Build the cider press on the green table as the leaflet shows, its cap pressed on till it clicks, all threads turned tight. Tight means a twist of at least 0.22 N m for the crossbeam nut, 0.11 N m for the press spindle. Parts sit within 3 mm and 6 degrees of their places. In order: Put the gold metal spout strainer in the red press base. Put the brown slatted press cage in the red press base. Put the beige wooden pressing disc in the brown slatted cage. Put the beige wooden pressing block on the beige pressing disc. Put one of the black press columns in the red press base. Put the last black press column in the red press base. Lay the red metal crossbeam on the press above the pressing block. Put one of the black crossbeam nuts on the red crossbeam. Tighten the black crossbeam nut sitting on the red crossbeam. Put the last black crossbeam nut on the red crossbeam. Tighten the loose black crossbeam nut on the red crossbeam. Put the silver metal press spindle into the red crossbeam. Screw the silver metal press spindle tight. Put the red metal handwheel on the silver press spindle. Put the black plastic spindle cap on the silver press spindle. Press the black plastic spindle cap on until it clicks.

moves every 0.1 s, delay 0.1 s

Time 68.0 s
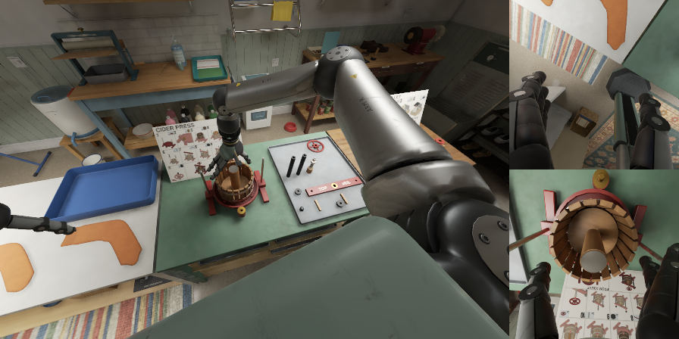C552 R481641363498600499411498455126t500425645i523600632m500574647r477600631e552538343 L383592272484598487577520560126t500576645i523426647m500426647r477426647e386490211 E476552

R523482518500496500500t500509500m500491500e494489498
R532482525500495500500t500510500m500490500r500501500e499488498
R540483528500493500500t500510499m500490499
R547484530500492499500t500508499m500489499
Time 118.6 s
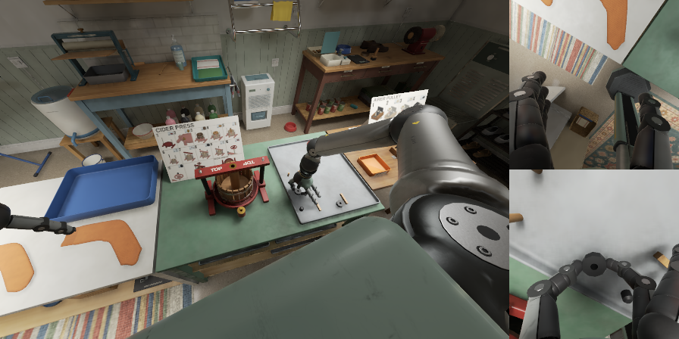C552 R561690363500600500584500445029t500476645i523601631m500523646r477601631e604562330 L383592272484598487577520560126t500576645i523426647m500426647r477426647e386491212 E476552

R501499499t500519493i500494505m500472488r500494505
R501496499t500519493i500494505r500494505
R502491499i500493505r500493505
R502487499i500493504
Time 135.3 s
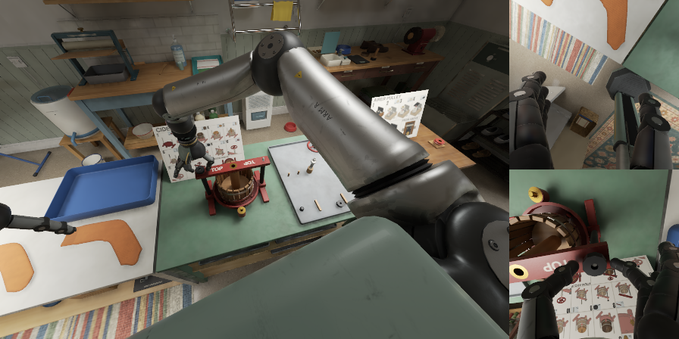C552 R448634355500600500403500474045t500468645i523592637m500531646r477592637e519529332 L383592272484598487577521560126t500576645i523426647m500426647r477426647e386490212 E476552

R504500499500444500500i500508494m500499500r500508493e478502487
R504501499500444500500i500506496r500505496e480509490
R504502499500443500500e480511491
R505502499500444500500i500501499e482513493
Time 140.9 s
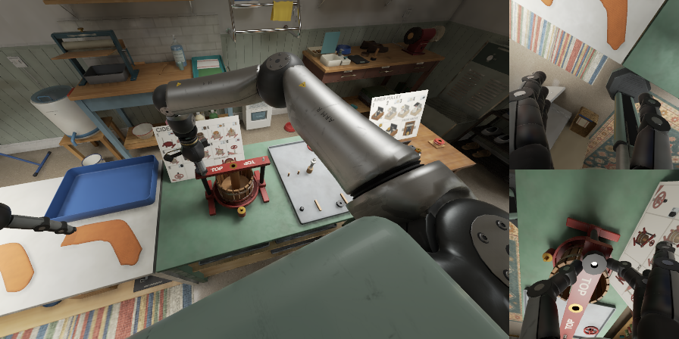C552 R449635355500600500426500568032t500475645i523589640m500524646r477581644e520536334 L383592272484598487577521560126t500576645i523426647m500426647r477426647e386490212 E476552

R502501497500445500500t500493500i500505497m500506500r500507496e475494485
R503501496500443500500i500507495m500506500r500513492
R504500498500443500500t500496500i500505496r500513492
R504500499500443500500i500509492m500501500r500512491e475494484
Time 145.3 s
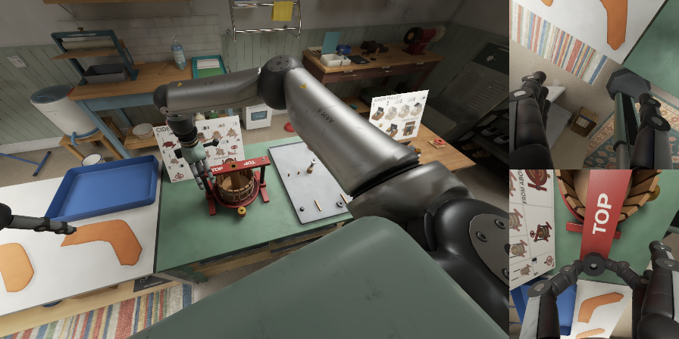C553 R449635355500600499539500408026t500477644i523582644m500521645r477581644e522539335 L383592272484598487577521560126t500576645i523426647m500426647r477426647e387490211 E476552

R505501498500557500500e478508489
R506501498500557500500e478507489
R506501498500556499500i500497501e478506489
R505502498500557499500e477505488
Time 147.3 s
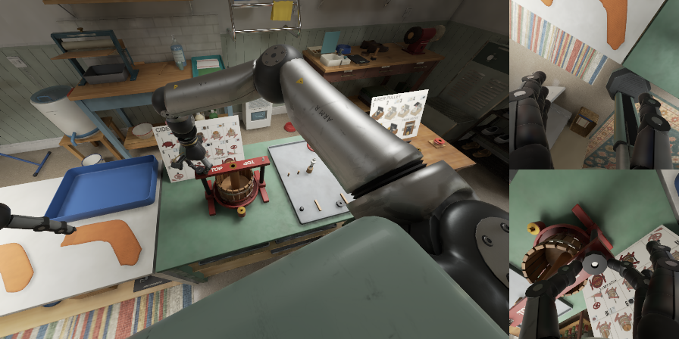C553 R448635355501600500404501526036t500473645i523580644m500527646r477580644e520534333 L383592272484598487577521560126t500576645i523426647m500426647r477426647e386490211 E476552

R504501498500443500500i500513492m500502500r500516489
R504501499500444500500i500512492r500512492e475494484
R504501499500444500500t500499500i500509493r500507495e474494483
R504501499500444500500i500507494r500505496e476499485
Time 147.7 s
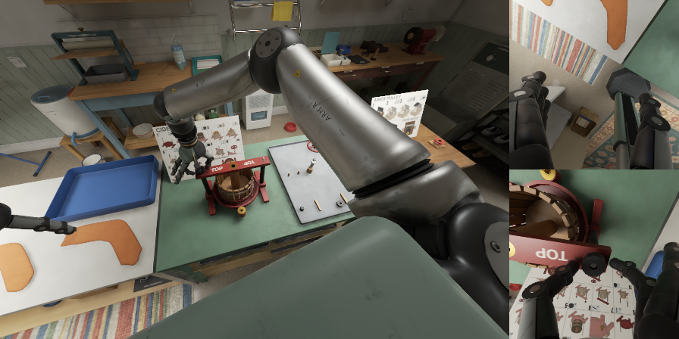C552 R448635355500600500418500443043t500469645i523598633m500530646r477599632e518528331 L383592272484598487577521560126t500576645i523426647m500426647r477426647e386490212 E476552

R504501498500444500500e480508490
R504501499500444500500e482514493
R505502499500444499500e481514492
R505501499501443500500e481511492
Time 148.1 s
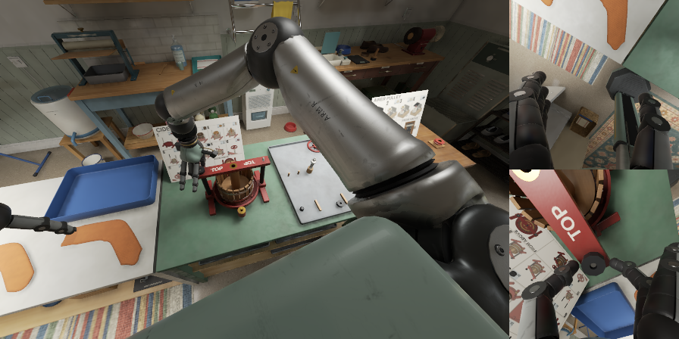C552 R449635355500600499491499400043t500469645i523598633m500530646r477602630e517524330 L383592272484598487577520560126t500576645i523426647m500426647r477426647e387490212 E476552

R504501499501444500500e482510492
R504501499500445499500e481513492
R504501499500445499500e481513492
R504502499500446500500e482511492
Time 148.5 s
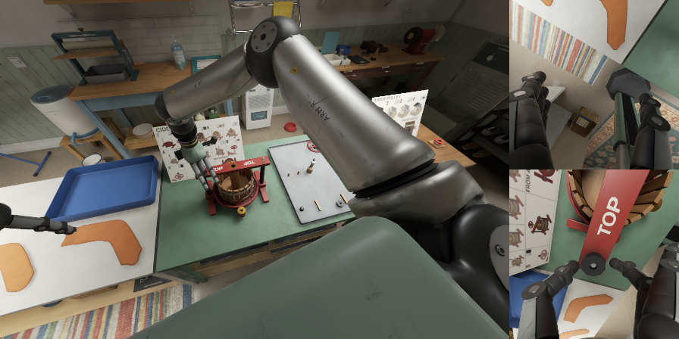C552 R449635355500600500570500428043t500469645i523598633m500530646r477602629e516524329 L383592272484598487577521560126t500576645i523426647m500426647r477426647e386490212 E476552

R504501499500447500500e482513493
R504501499500446500500e482513493
R504501500500446500500e481512492
R503501500500445500500e481513492
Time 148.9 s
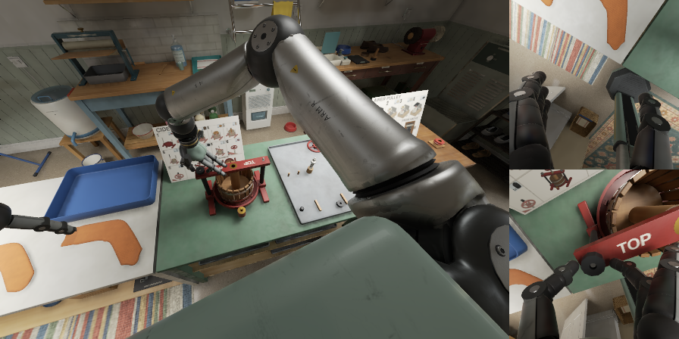C552 R449635355500600500600500502043t500469645i523598633m500530646r477602629e517524329 L383592272484598487577521560126t500576645i523426647m500426647r477426647e386490212 E476552

R503501499500446500500e480514492
R504501498500447500500t500502500m500498500e482514493
R504501499501447500500t500506500m500494500e481512492
R504501500501449500500t500509500m500491500e479509490
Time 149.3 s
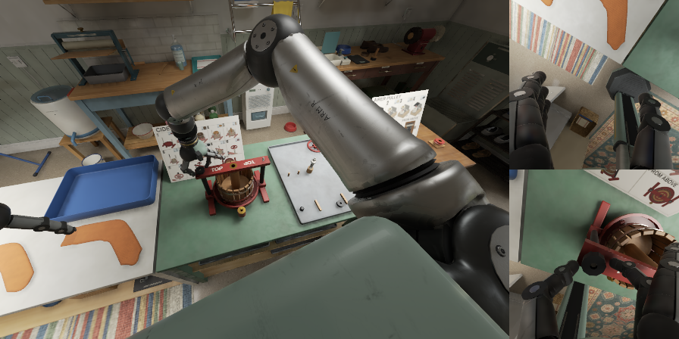C552 R449635355500600500566500575042t500469645i523598633m500529646r477602629e517523329 L383592272484598487577520560126t500576645i523426647m500426647r477426647e387490212 E476552

R503501500500459500500t500505500m500496500e477505487
R503500499500472500500t500507498i500503497m500488497r500498502
R503500499500486500500t500516494i500501500m500476490r500495504
R504501499500497500500t500525490i500498502m500464482r500494505
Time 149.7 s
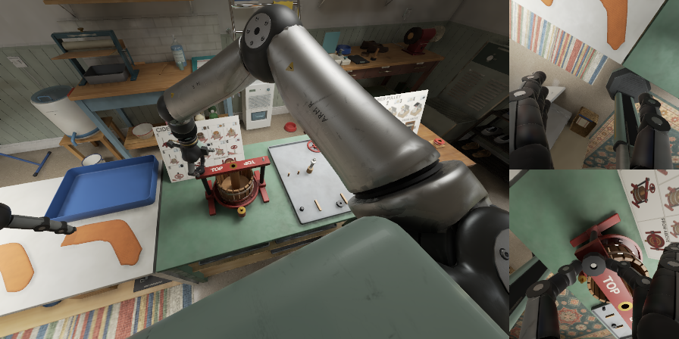C552 R449635355500600500517500599029t500475644i523598634m500522646r477602630e515521327 L383592272484598487577521560126t500576645i523426647m500426647r477426647e387490212 E476552

R504501499500500500500t500524490i500495504m500465482r500494505
Rt500526489i500494505m500463481r500494505
R504500499500504500500t500530486i500494504m500459476r500494505
R504500499500514500500t500531485i500496503m500457474r500494504
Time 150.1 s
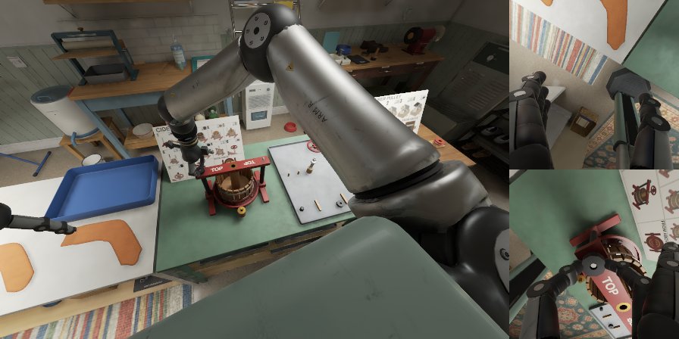C552 R449635355500600500517500599026t500476644i523593637m500521645r477594636e515520327 L383592272484598487577521560126t500576645i523426647m500426647r477426647e387490212 E476552

R504501499500527500500i500496502r500496503e487526501
R505501499500541500500i500496503r500497502e489532504
R505501499500551500500i500497502r500497502e489530502
R506501499499555500500i500497502r500499501e487528500
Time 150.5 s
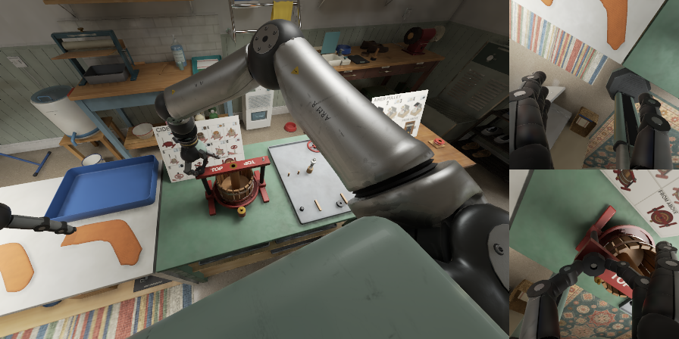C552 R448635355500600500569500572026t500477644i523588641m500521645r477589640e518527331 L383592272484598487577520560126t500576645i523426647m500426647r477426647e387490211 E476552

R506501498499555500500i500501500r500499501
R506501498500555499500
R506501498500555499500r500500499
R506501497500556500500i500500499r500501499
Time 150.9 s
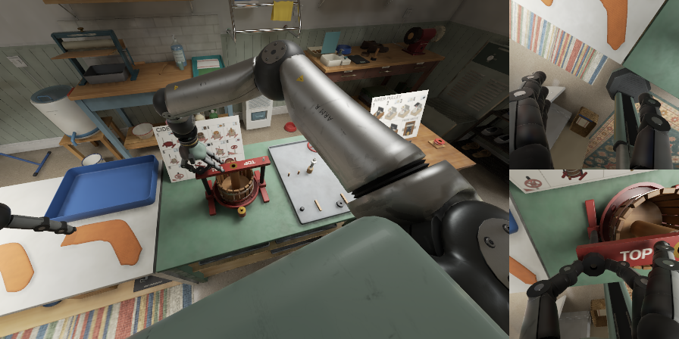C552 R449635355500600500600500497026t500477644i523588641m500520645r477587641e521534334 L383592272485598487577520560126t500576645i523426647m500426647r477426647e387490211 E476552

R506501497500555500500i500497502r500499500e482518493
R506501497499555500500i500495502r500495503e479516491
R506501497500555500500i500495503e479510490
R505501497500555500500e478507489
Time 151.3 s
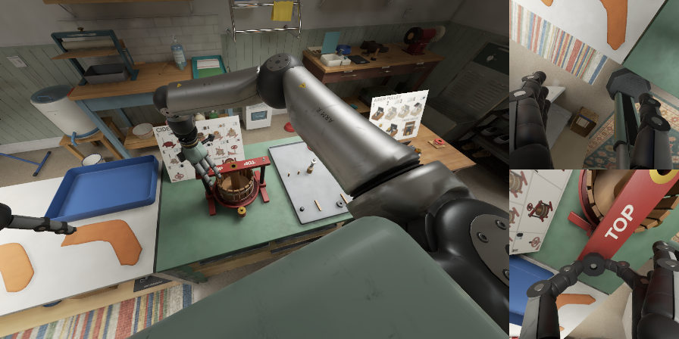C553 R449635355500600500565500424026t500477644i523583643m500520645r477584643e522538335 L383592272484598487577521560126t500576645i523426647m500426647r477426647e387490211 E476552

R505501497500555499500i500496502r500498501e476507488
R505501498500555500500i500498501e476506488
R505501498500554500500e478507489
R505501498500554500500e478508489
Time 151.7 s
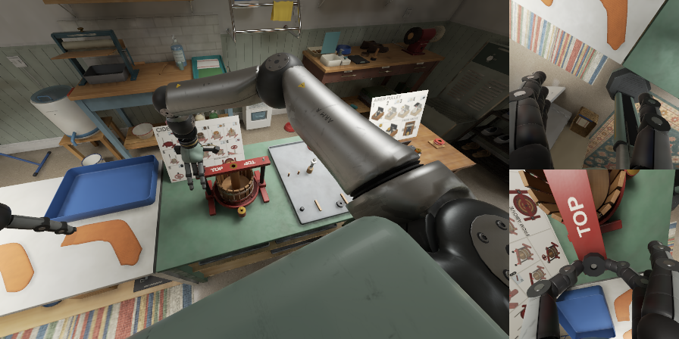C552 R449635355500600500497500400026t500477644i523580644m500521645r477582644e521538335 L383592272484598487577520560126t500576645i523426647m500426647r477426647e387490211 E476552

R505501498500554500500i500499500r500499500e478508489
R505501498500556500500e478507489
R505501498500555500500i500499500r500498501e478507489
R505501498500555499500i500498501r500497501e478507489
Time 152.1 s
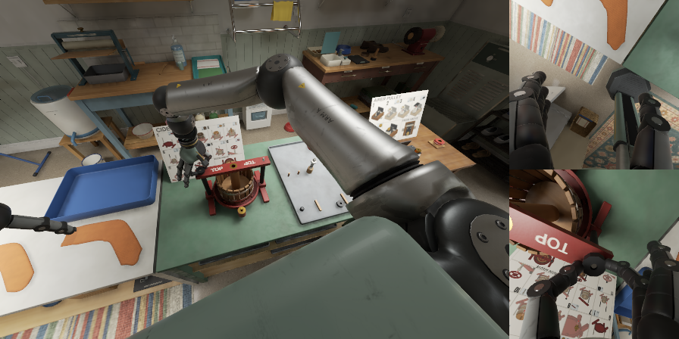C552 R449635355500600500424500435026t500477644i523579645m500521645r477581644e521538335 L383592272484598487577521560126t500576645i523426647m500426647r477426647e387490212 E476552

R505501498500555499500e478507489
R505501498500555500500e477504488
R506501498500552500500e477506488
R506501498500541499500e478508489
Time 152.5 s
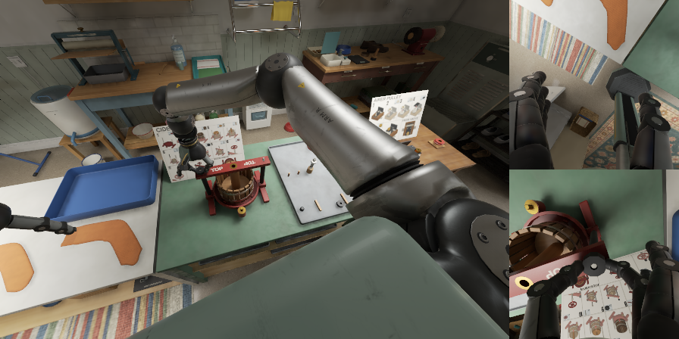C552 R448635355500600500402500521026t500477644i523578645m500521645r477578645e521537335 L383592272484598487577520560126t500576645i523426647m500426647r477426647e387490211 E476552

R506501498500529499500e478507489
R505501498500515500500
R505501498
hold
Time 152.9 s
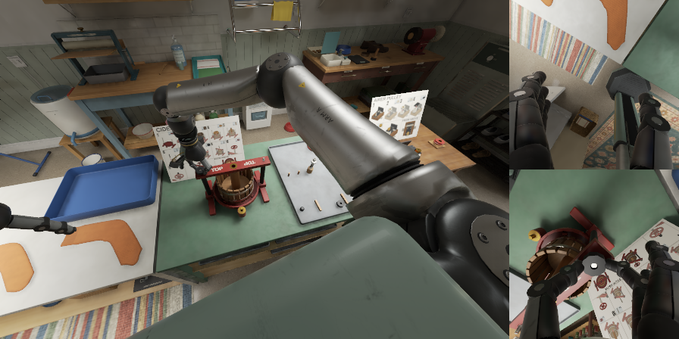C552 R449635355500600500411500546026t500477644i523578645m500521645r477578645e521538335 L383592272484598487577521560126t500576645i523426647m500426647r477426647e387490211 E476552

hold
R505501498500507499500
R505501498500513499500
R505501498500515499500e478507489
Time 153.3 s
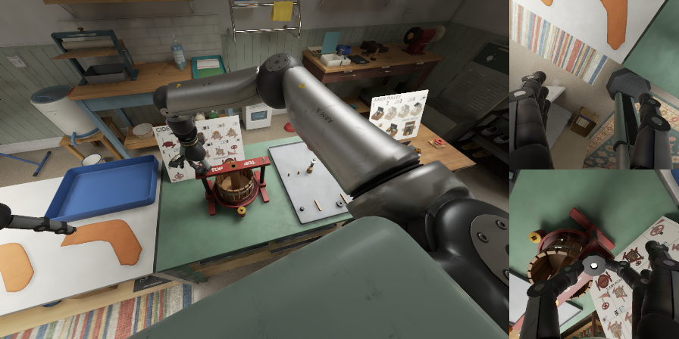C552 R449635355500600500414500551026t500477644i523578645m500521645r477578645e521538335 L383592272484598487577520560126t500576645i523426647m500426647r477426647e387490212 E476552

R505501498500514499500e477504488
R505501498500510499500e477504488
Re477505488
hold
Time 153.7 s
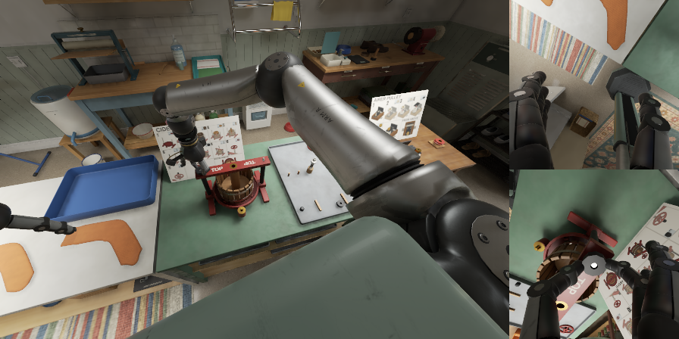C552 R449635355500600500422500563026t500477644i523578645m500522646r477578645e521537334 L383592272484598487577521560126t500576645i523426647m500426647r477426647e387490211 E476552

hold
Rt500523490m500464482
Rt500508498m500487496
Rt500499500m500500501
hold
Rt500499500m500499500
Rt500499500m500499499
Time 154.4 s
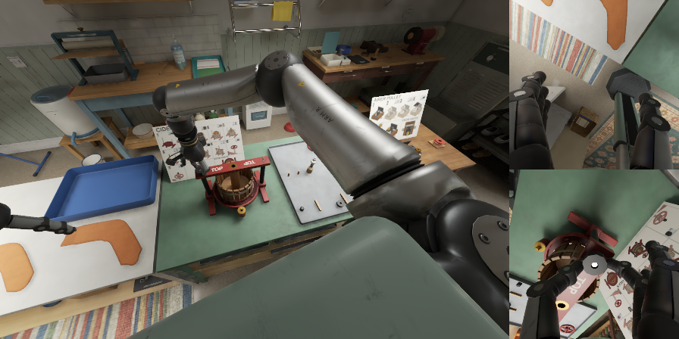C552 R449635355500600500423500563031t500476644i523578645m500524647r477578645e521537334 L383592272484598487577521560126t500576645i523426647m500426647r477426647e387490212 E476552

Rt500497500m500501499
Rm500501499
Rm500501499
hold
R504499498m500501500
R504489498t500495500i500511494m500505500r500511494
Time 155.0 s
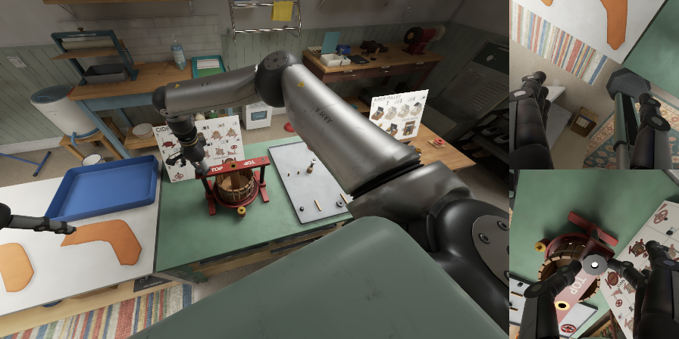C552 R449635355501600500423500564036t500473644i523578645m500526646r477578645e520537334 L383592272484598487577521560126t500576645i523426647m500426647r477426647e387490212 E476552

R505480498500498500500t500495501i500518490m500505501r500514492
R510480498500487500500t500495501i500519488r500514492
R515485497499475500500r500512492
R519492498499467500500i500505496m500501500r500510493
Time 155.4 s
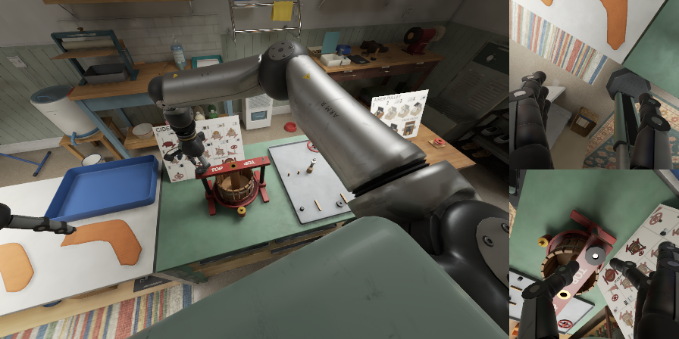C552 R450628355500600500418500557044t500469645i523594636m500531646r477590638e523532335 L383592272484598487577520560126t500576645i523426647m500426647r477426647e387490212 E476552

R521497499500462500500i500504496r500508493
R521500499500460500500t500499500m500501500r500506495e494491495
R519500499500459500500i500504497e491490494
R517500499500460500500i500503498e490492494
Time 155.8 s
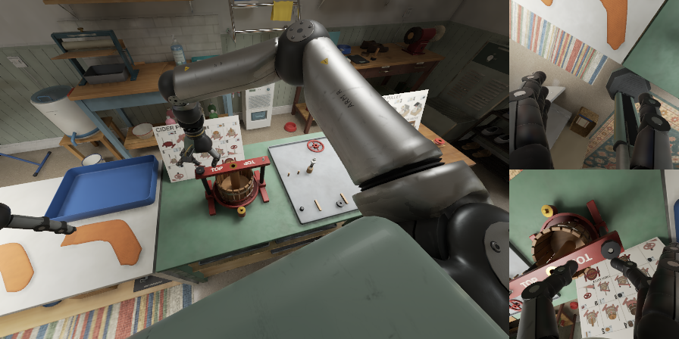C552 R457625355500600500400500505046t500467645i523597634m500532647r477601630e530525336 L383592272484598487577521560126t500576645i523426647m500426647r477426647e386490212 E476552

R517501499500460500500
R517501499500459499500i500504496
R516501499500460499500i500504496
R516501499500460500500
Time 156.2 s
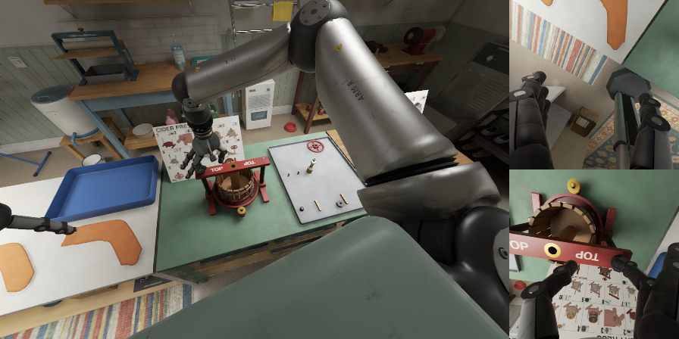C552 R464626355500600500421500439047t500467645i523600632m500532647r477603629e535518335 L383592272484598487577520560126t500576645i523426647m500426647r477426647e386490212 E476552

R516501499500460500500e493502498
R516501499500460500500e494508501
R516502499500460500500e493506500
R516502499501459500500e493506501
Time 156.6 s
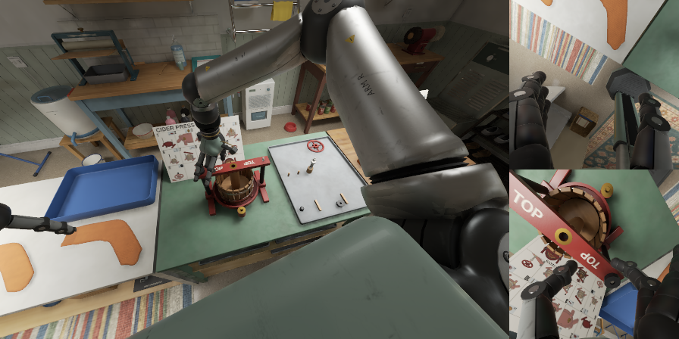C552 R470625355500600499471499404047t500467645i523602629m500532647r477603629e540516336 L383592272484598487577520560126t500576645i523426647m500426647r477426647e386490212 E476552

R516501499501459500500e493504500
R516501498500459500500e493507501
R516501499500460499500e493506501
R517502499500460499500e494507502
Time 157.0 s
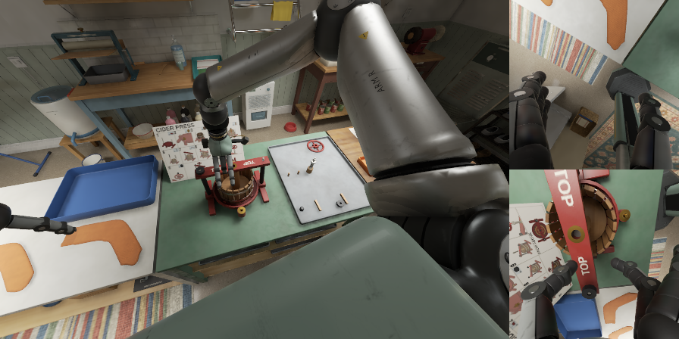C552 R475626355500600500525500403047t500467645i523602629m500532647r477603629e545516337 L383592272484598487577520560126t500576645i523426647m500426647r477426647e386490212 E476552

R518502499500459500500e496507502
R519502499500459500500e499509503
R520501500501460500500e498506502
R522502499500463500500e500507503
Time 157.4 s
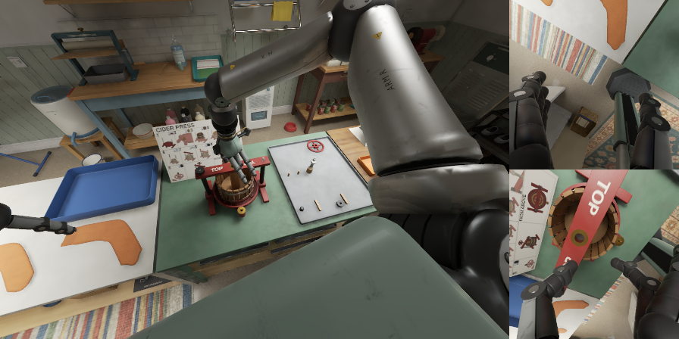C552 R482626355500600500577500436047t500467645i523602629m500532647r477603629e551517338 L383592272485598487577520560126t500576645i523426647m500426647r477426647e386490212 E476552

R522502499500467499500e499505502
R514501499500480500500
R506500499500493500500
hold
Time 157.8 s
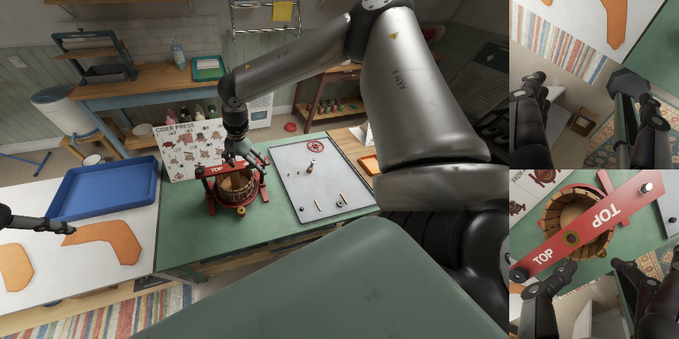C552 R489627354500600500597500477047t500467645i523602629m500532647r477603629e558517338 L383592272484598487577521560126t500576645i523426647m500426647r477426647e386490212 E476552

hold
hold
hold
R503502499
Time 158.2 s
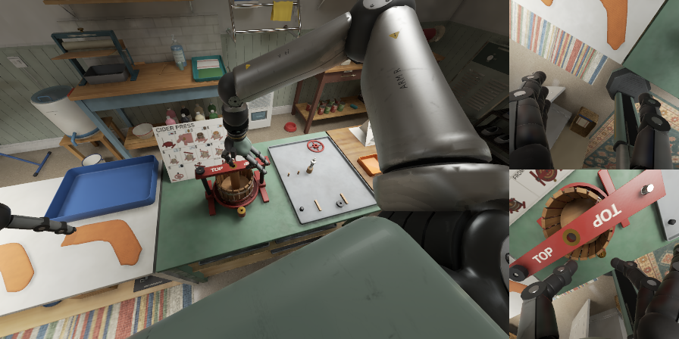C552 R489626354500600500598500478047t500467645i523602629m500532647r477603629e558517338 L383592272485598487577520560126t500576645i523426647m500426647r477426647e386490212 E476552

hold
hold
hold
B498496497
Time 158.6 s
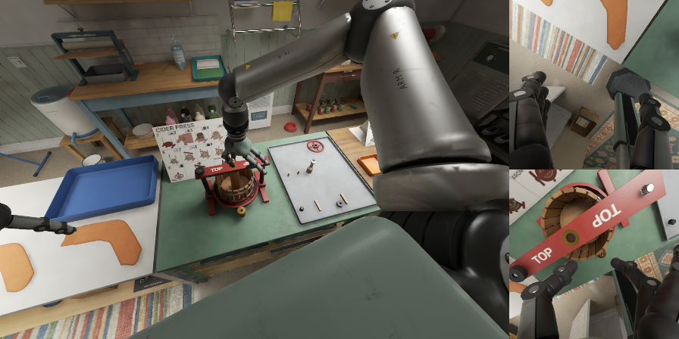C552 R489627354500600500598500478047t500467645i523602629m500532647r477603629e558517338 L383592272484598487577521560126t500576645i523426647m500426647r477426647e386490212 E476552

B491486488
B483474477
B477465470
B476464469
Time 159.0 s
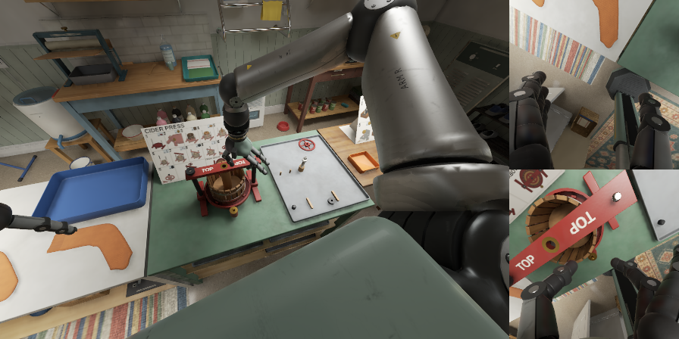C552 R491627354501600500598499478047t500467645i523602629m500532647r477603629e558517339 L385593272485598487577520560126t500576645i523426647m500426647r477426647e388490210 E476552

B481471475
B491485487
hold
hold
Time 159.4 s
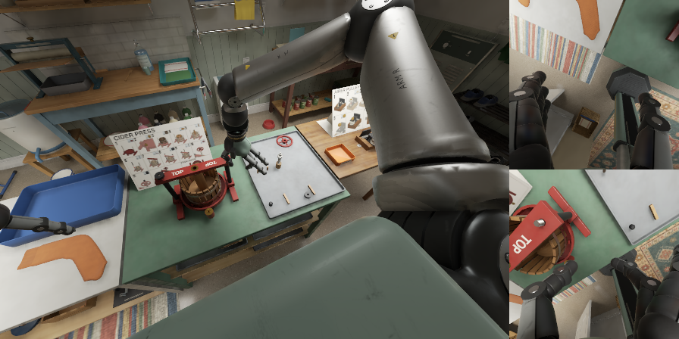C553 R486627354498600500597501478047t500467645i523602629m500532647r477603629e552517338 L381591272483598487577522560126t500576645i523426647m500426647r477426647e380491211 E476552

R495501499
hold
hold
hold
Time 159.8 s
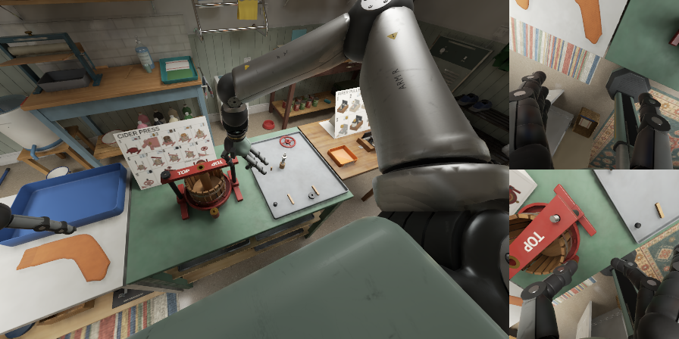C553 R490627354501600500598499478047t500467645i523602629m500532647r477603629e560517338 L384593272485598487577520561126t500576645i523426647m500426647r477426647e389490212 E476552

hold
hold
hold
R509508499 L497502499500500500500 B500500500
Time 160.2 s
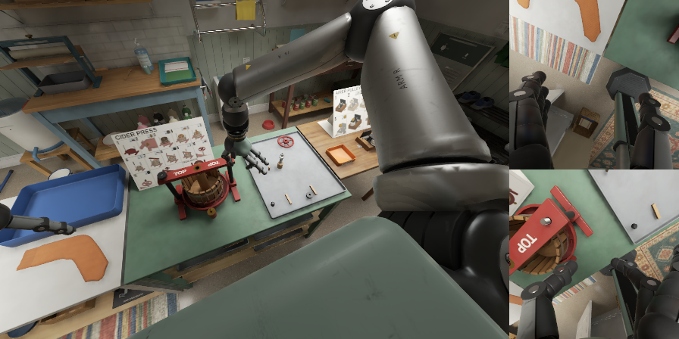C552 R488627354499600500598500478047t500467645i523602629m500532647r477603629e557517339 L382592272484598487577521560126t500576645i523426647m500426647r477426647e385490212 E476552

R526515500e508520507
R543522502
R552528502e524528507
R552529501e525529505 L506499499
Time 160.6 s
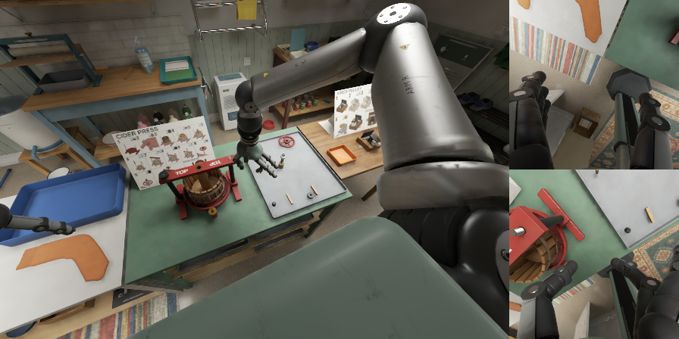C552 R504636355500600500597500478047t500467645i523602629m500532647r477603629e572525340 L383592272484598487577521560126t500576645i523426647m500426647r477426647e386490211 E476552

R550529501e525529502
R550530501e526529499
R550530501e527528496
R552531501e526530494
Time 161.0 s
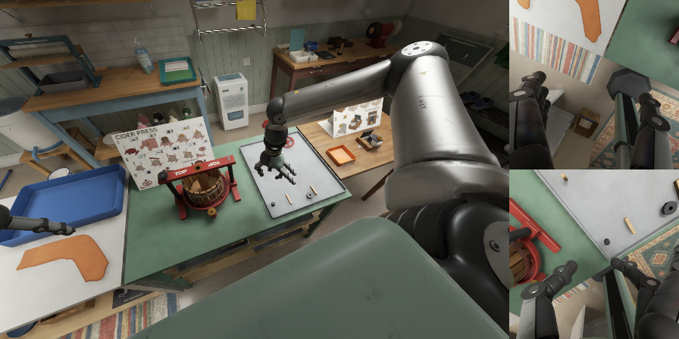C552 R522647355499600500598500478047t500467645i523602629m500532647r477603629e586535339 L382592272484598487577521560126t500576645i523426647m500426647r477426647e386490211 E476552

R552530502e527531491
R553530502
R552530501e518521490
R550529502e516519489
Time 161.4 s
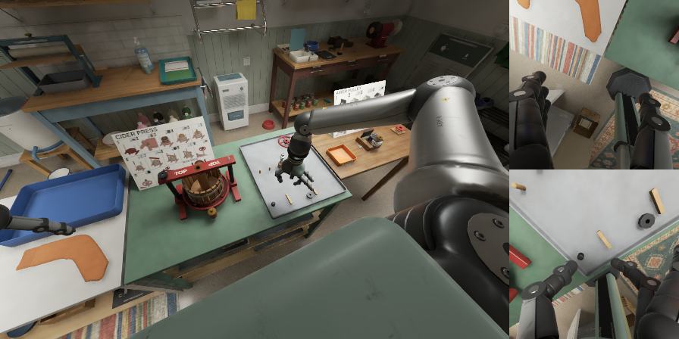C552 R544660356499600500598500478047t500467645i523602629m500532647r477603629e604547331 L383592272484598487577521560126t500576645i523426647m500426647r477426647e385490211 E476552

R550530501e512515491
R550529501e508511493
R548527501e508515492
R538522501501500500500
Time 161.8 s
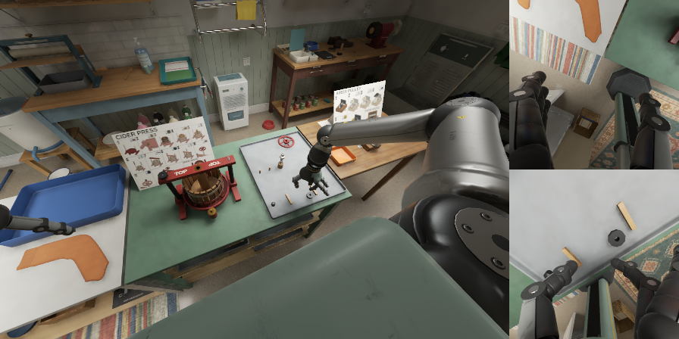C552 R566672357500600499598500478047t500467645i523602629m500532647r477603629e616553323 L382592272484598487577521560126t500576645i523426647m500426647r477426647e386491211 E476552

R528517500
R515508500
hold
R501501500
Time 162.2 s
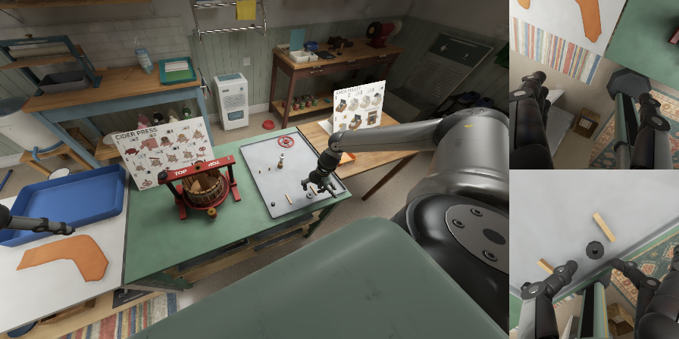C552 R575678357500600500597500478047t500467645i523602629m500532647r477603629e620556318 L382592272484598487577521560126t500576645i523426647m500426647r477426647e385491211 E476552

hold
R502503499
R503511499500501500500
R503520499
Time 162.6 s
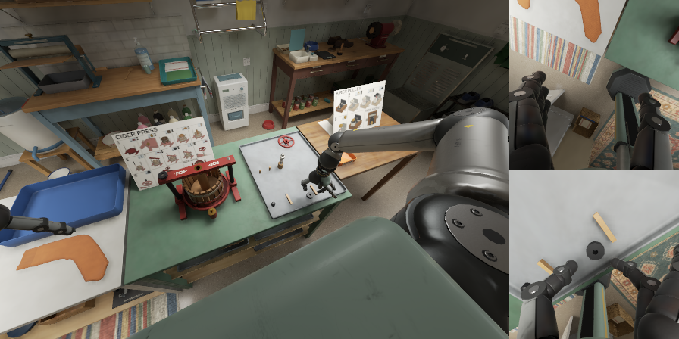C552 R575679357500600500597500478047t500467645i523602629m500532647r477603629e620556318 L382592272484598487577521560126t500576645i523426647m500426647r477426647e386491211 E476552

R502523499500501500500
R501522500t500502500m500498500
R501518500m500496500
R502514499500500500500t500509498i500497503m500487497r500496503
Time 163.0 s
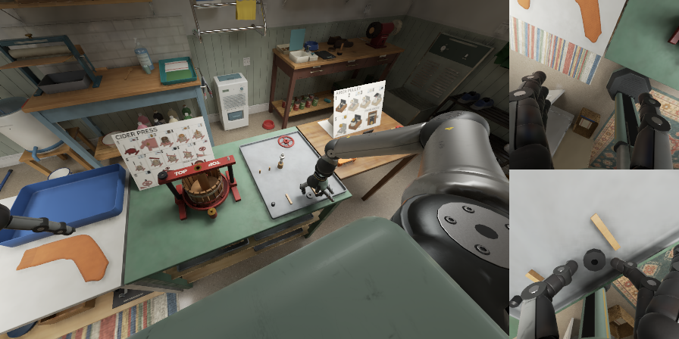C552 R575688357500600500597500476046t500467645i523602629m500531647r477603629e617560321 L382592272484598487577521560126t500576645i523426647m500426647r477426647e385491211 E476552

R502507499t500501500i500500501m500499500r500500501
Rt500500501
Rt500498501i500501499
Rt500503500m500496500
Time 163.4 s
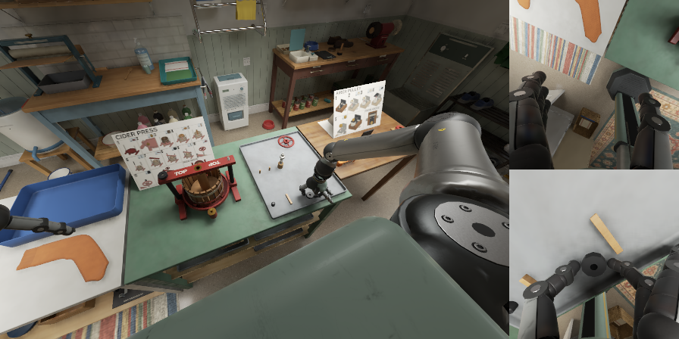C552 R575690357500600500597500476040t500470645i523602630m500528646r477602629e615562322 L382592272484598487577521560126t500576645i523426647m500426647r477426647e385491211 E476552

Rt500505500m500495500
Rt500505500
Rt500505500m500496500
Rt500505500m500495500
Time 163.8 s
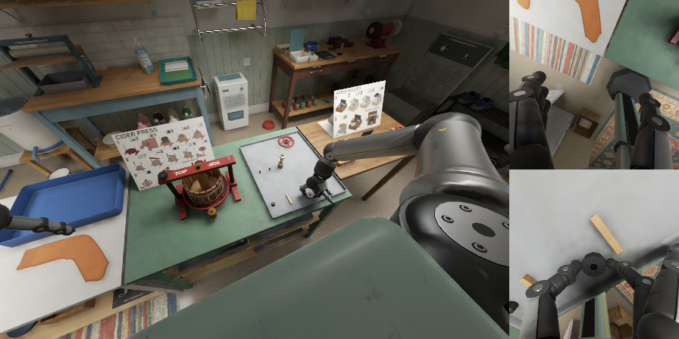C552 R575690357500600500597500476032t500474645i523601631m500524646r477602629e615562322 L382592272484598487577521560126t500576645i523426647m500426647r477426647e385491211 E476552

Rt500504499m500495499
Rt500510497i500499500m500484495r500496504
Rt500517493i500496503m500474489r500494505
R502500499t500518493i500494505m500472488r500494505
R502498499t500520493i500495504m500471488r500494505
